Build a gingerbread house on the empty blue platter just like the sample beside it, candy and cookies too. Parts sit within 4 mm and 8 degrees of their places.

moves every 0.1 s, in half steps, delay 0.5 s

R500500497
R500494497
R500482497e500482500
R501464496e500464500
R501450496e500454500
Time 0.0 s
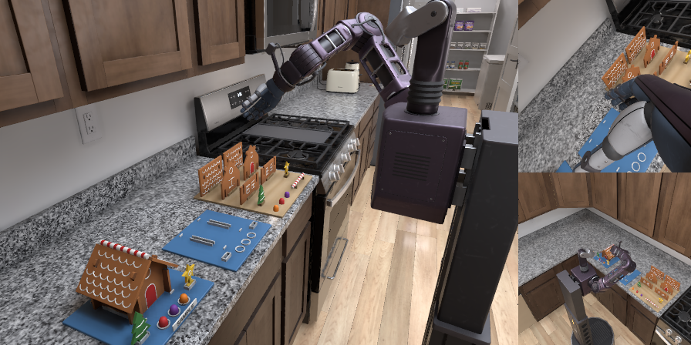C524 R490557484420553471494542591081t513490603i518589604m503590605r489590602l476588586e574512518

R501446496e503454500
R500448497e503454500
R500454497e502456501
R500460497e499458502
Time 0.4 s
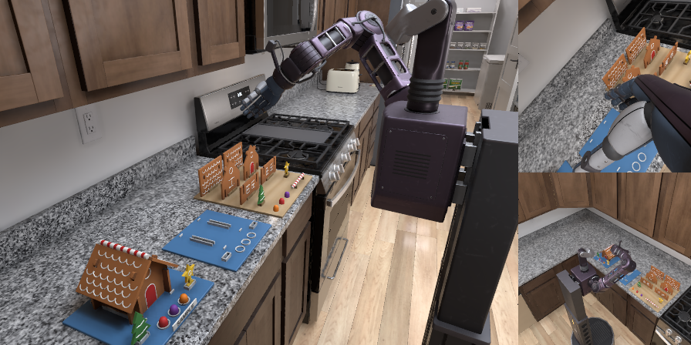C524 R490554484420553471494542591081t513490603i518589604m503590605r489590602l476588586e574511518

R500472497e496462502
hold
hold
hold
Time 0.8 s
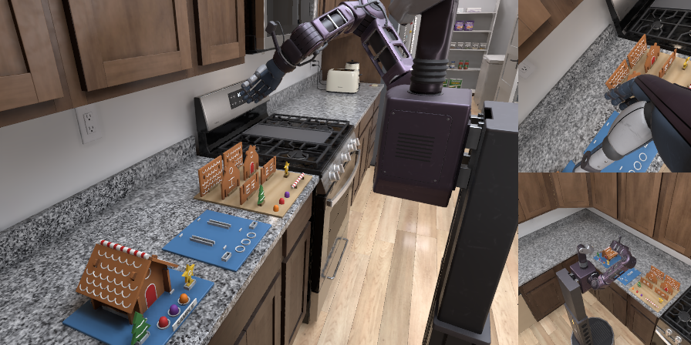C524 R490544484420553470494542591081t513490603i518589604m503590605r489590602l476588586e575502518

hold
hold
hold
B500499504
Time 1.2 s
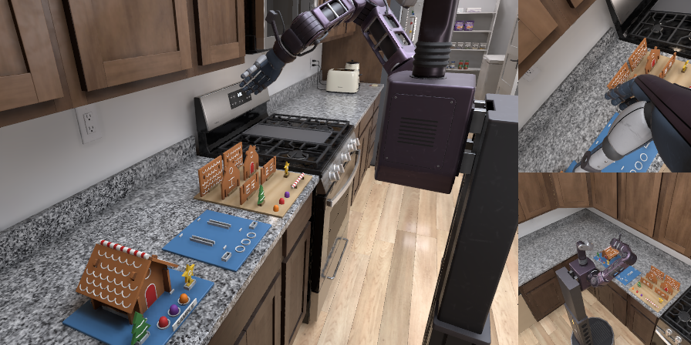C524 R490539484420553471494542591081t513490603i518589604m503590605r489590602l476588586e574494518

B500496515
B499492529
B499488543
B499486554
B500483563
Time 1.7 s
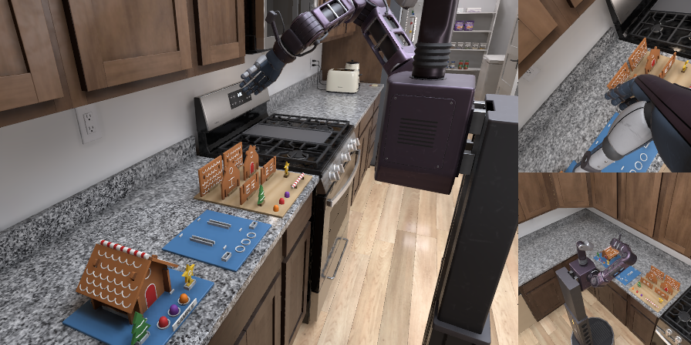C524 R490539484420553470494542591081t513490603i518589604m503590605r489590602l476588586e574495518

B500481570
B499480575
B499479578
B499479577
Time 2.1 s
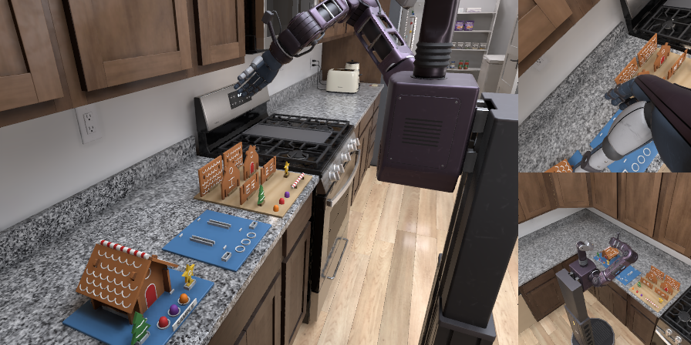C524 R487539477424553463485542590081t513490603i518589604m503590605r489590602l476588586e569495519

B500480573
B500482567
B500484559
B499487549
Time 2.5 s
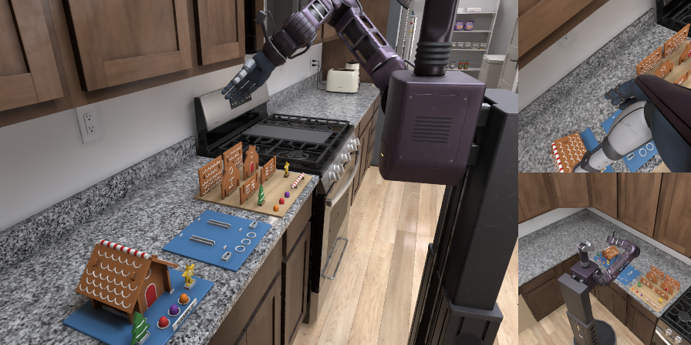C524 R482539460433553448467542585081t513490603i518589604m503590605r489590602l476588586e554495518

B499491537
B499494523
B500497511
B499498508
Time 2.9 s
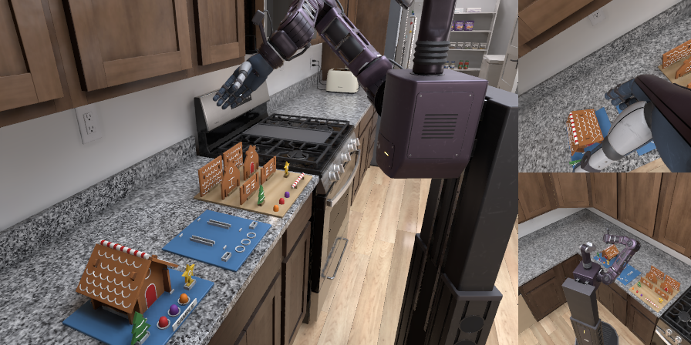C524 R481539443445553435450542576081t513490603i518589604m503590605r489590602l476588586e539495514

B497496518
B494493532
B492490546
B491488557
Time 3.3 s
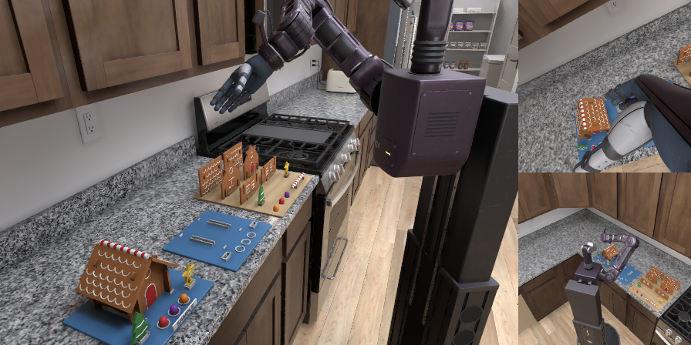C524 R482539434452553430443542571081t513490603i518589604m503590605r489590602l476588586e532495511

B489485566
B488484572
B488483576
B488483577
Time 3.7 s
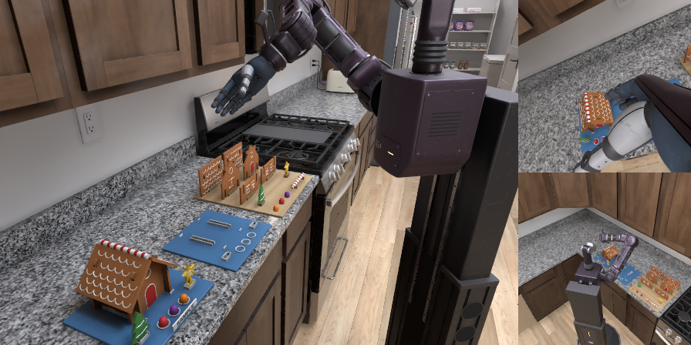C524 R484539428457553427438542567081t513490603i518589604m503590605r489590602l476588586e529495509

B488484576
B489485571
B490486565
B491487556
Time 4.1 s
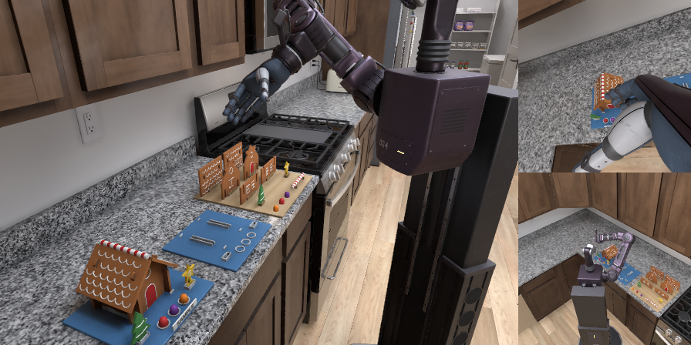C524 R494539413472553420427542553081t513490603i518589604m503590605r489590602l476588586e523495501

B492490546
B494493533
B497496520
B499499509
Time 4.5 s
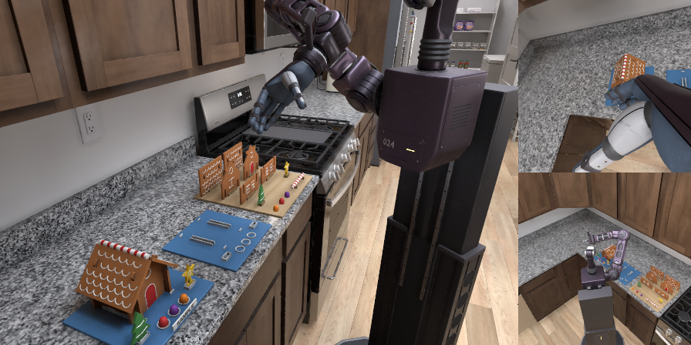C524 R508539397490553416417542536081t513490603i518589604m503590605r489590602l476588586e517495489

B498500510
B494499521
B490497536
B487496549
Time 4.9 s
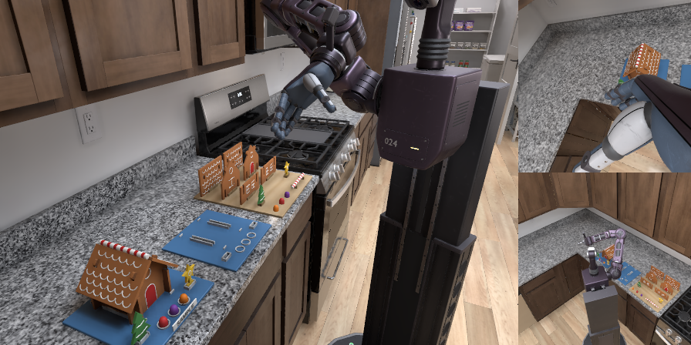C524 R517539390500553415413542526081t513490603i518589604m503590605r489590602l476588586e515495482

B485495559
B483494567
B481494573
B480494577
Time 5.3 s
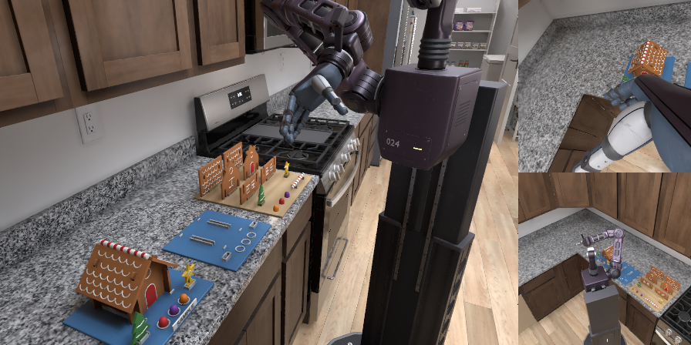C524 R522540386504553415412542522081t513490603i518589604m503590605r489590602l476588586e515495479

B480493578
B481493576
B482494570
B484495563
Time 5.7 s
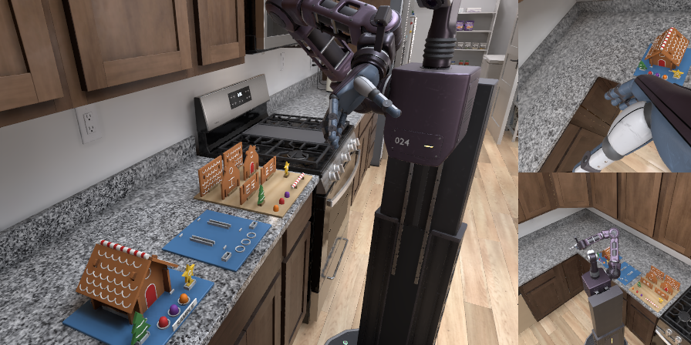C524 R542539379519553417409542506081t513490603i518589604m503590605r489590602l476588586e518495469

B486496554
B489497544
B492497532
B495498518
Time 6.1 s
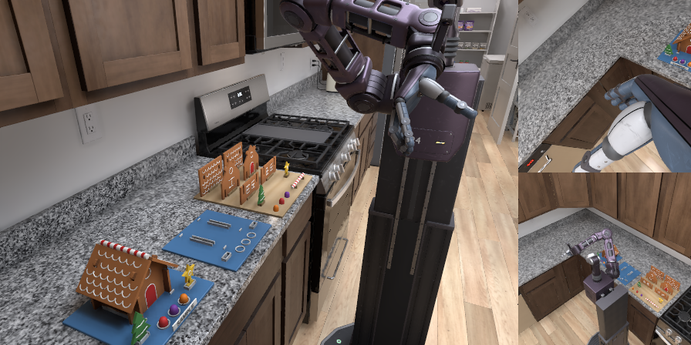C524 R568539374537553424410542485081t513490603i518589604m503590605r489590602l476588586e524495456

hold
hold
hold
hold
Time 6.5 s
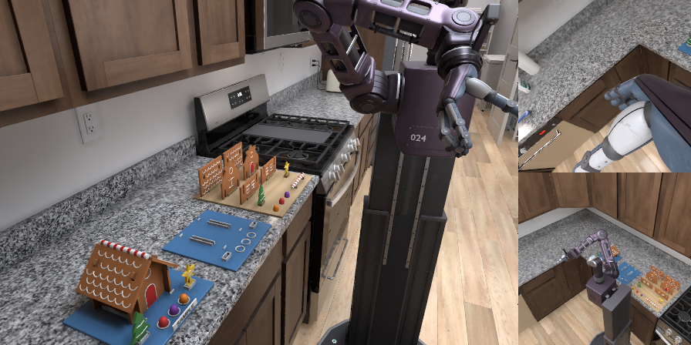C524 R586539374548553430414542472081t513490603i518589604m503590605r489590602l476588586e531495447

hold
hold
R463508482511502488500t500504501i500496501m500495500r500495500l500497502
R425516463521506476500t500512501i500488501m500488500r500488500l500491504
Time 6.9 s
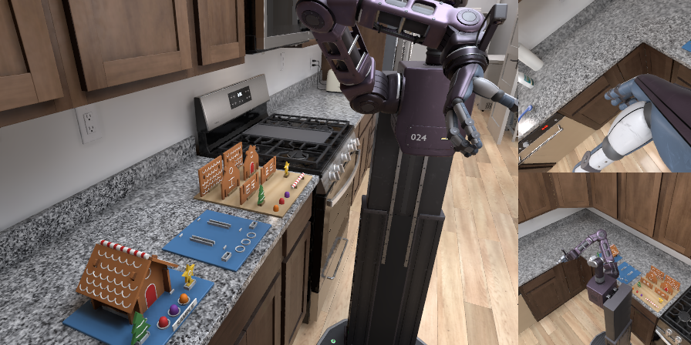C524 R588539374550553431414542470081t513490603i518589604m503590605r489590602l476588586e532495446

R399520454526506469500t500511501i500487501m500488500r500488500l500491504
R400524457525506471500t500512500i500489500m500488500r500489500l500492503
R407534464523504470500t500511500i500489500m500488500r500488500l500488502
R412546473520504467500t500512500i500489500m500488500r500488500l501483502
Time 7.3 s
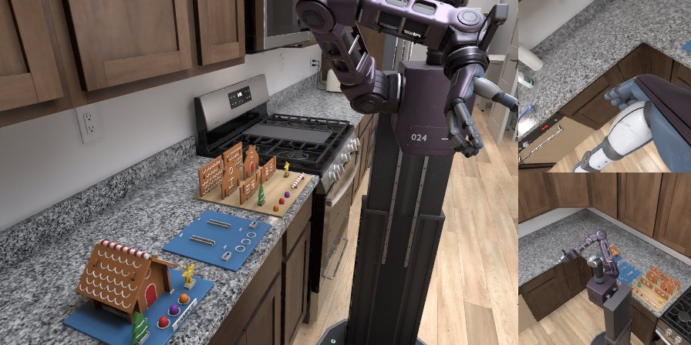C524 R588539374550553432414542470081t513490603i518589604m503589605r489590602l476588586e532495446

R413554482517504465500t500512500i500489500m500488500r500488500e452564517
R410560487515504464500t500510500i500495500m500495500r500495500l500495500
R410568492512504464500t500503500i500495500m500495500r500495500l500498500
R415576496508504463500t500503500m500497500
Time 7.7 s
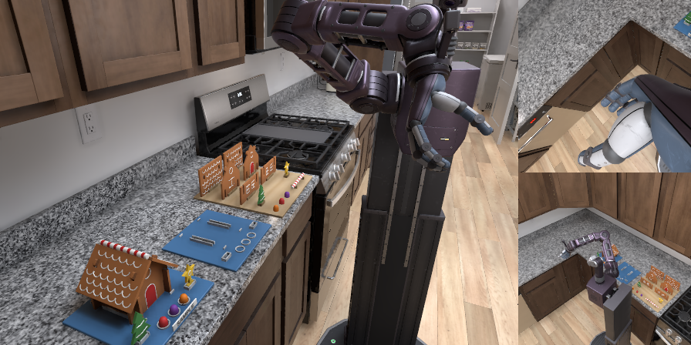C524 R568544365559553439425564483058t513504605i518574606m503575605r490575602l476577590e520506448

R419580501505508464500t501509498i500492499m500496499
R421584505503510462500t500502500i500499500m500499500
R426586509499514464500
R428592513497518465500
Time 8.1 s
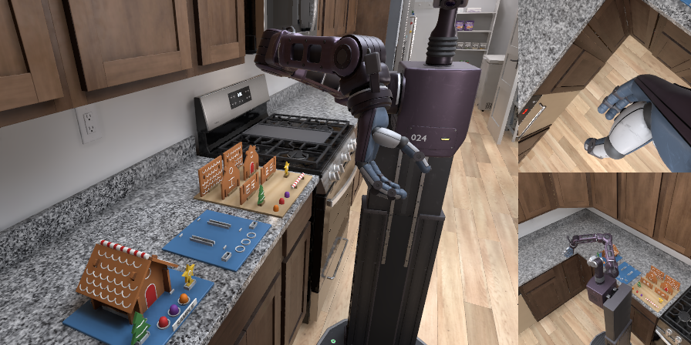C524 R549556361570544444443582494033t513517605i518563606m503563605r490563602l477563592e510519450

R432592516494522468500i500501500
R437590517493524470500
R444588518493528472500e491552531
R451588518494530475500e495550524
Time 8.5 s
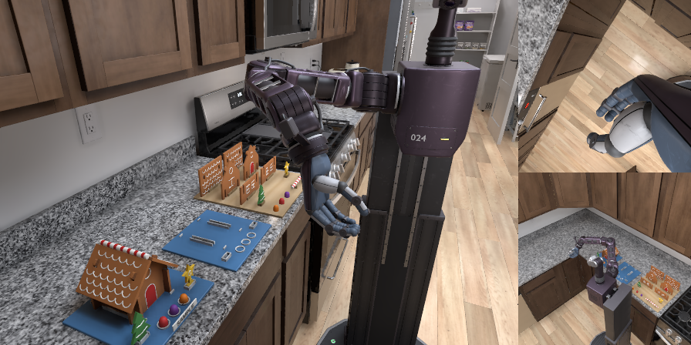C524 R532572361576526441467594500025t513521604i518558605m503560605r490560602l477562592e503534454

R461582518493532477500e496546525
R467578517493532480500e499550524
R472574517495534481500
R475570516495534481500
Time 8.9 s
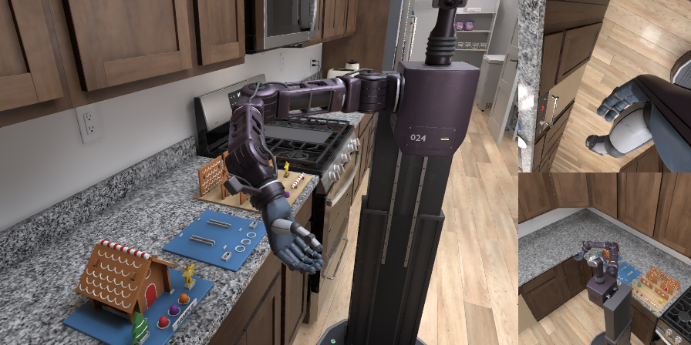C524 R518590363570506429490599499028t513519605i518559606m503560605r490560602l477562592e500549460

R482564517495536481500
R488558516496536482500
R494552515497536480500
R496548515497534480500
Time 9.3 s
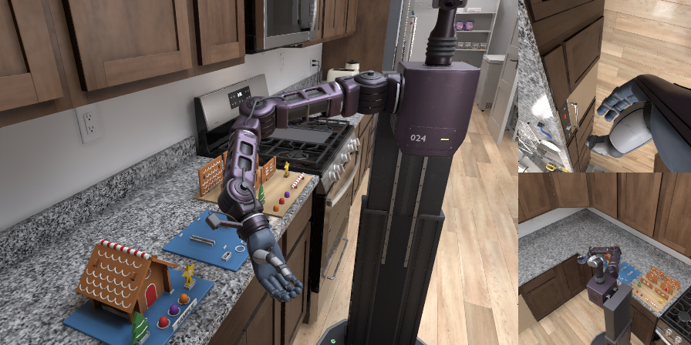C524 R509607366552493415505600495028t513519605i518560606m503560605r490560602l477562592e499559465

R496544515496534479500
R498538513495534481500
R499532514495534481500
R498528516496536479500
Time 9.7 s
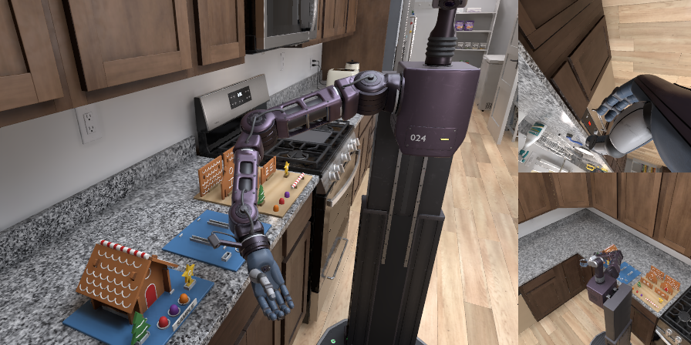C524 R504620369528484405517598489028t513519605i518560606m503560605r490560602l477562592e500569470

R495522516496536479500
R494514515495534481500
R494510515493534482500
R492508517492534481500
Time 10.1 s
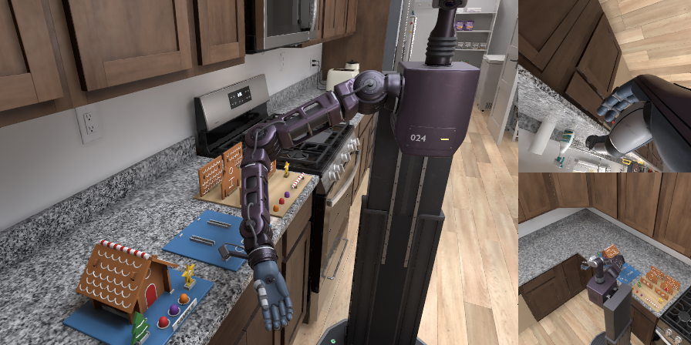C524 R501628371501479402527594480028t513519605i518560606m503560605r490560602l477562592e503579475

R488500519492536481500
R485492519491536483500
R483490519489536482500
R480488520489534482500
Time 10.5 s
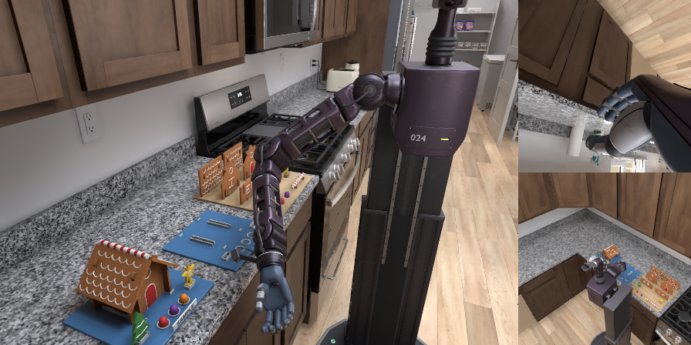C524 R499633375475478406534589470028t513519605i518560606m503560605r490560602l477562592e509592482

R479482521488534483500
R476478525486534485500e563544503
R474474528486536485500
R471470528485536486500
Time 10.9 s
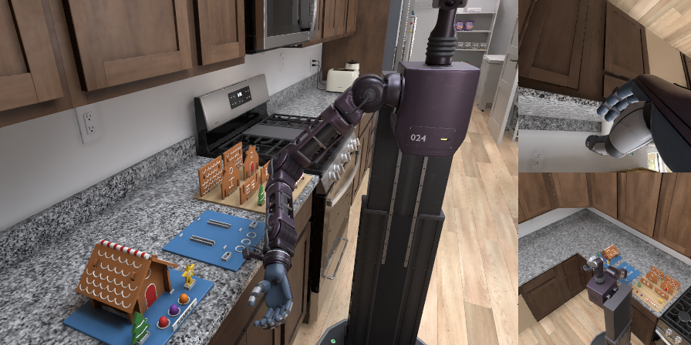C524 R495633379449478417536582456028t513519605i518560606m503560605r490560602l477562592e519603488

R470468530485536486500
R467468530484534485500
R465464536482534487500
R464460541483534489500
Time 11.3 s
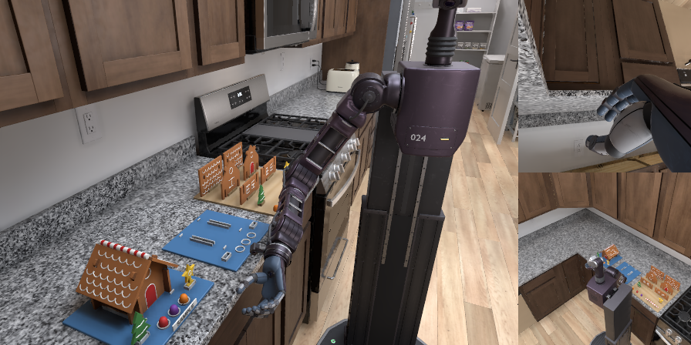C524 R490629384428479433534573441028t513519605i518560606m503560605r490560602l477562592e530612490

R463458545482534491500
R463456545480534490500
R464456548480536490500
R468460546482534491500
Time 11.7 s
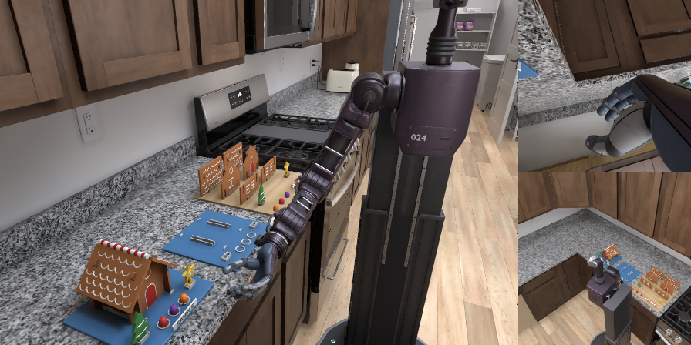C524 R482623391412482455525563426028t513519605i518560606m503560605r490560602l477562592e541619488

R480474530488522496500
hold
hold
R503498500
